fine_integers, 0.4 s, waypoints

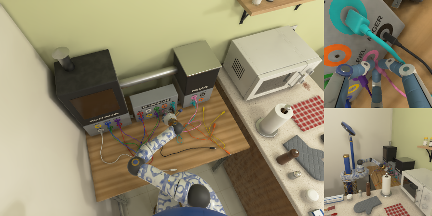R 640 -48 57, 76 1 -65, -65 0 -76, 9, tips 0 -15 147, 12 2 146, -10 3 146. Base. Camera 9 180 1335, 47 -15 -87, -32 -95 -1
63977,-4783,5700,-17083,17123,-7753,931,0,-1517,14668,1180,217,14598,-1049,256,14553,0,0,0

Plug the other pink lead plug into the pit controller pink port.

64479,-4759,5673,-17142,17036,-7720,0,0,-1493,14666,-591,103,13769,661,119,13703,2,2,0
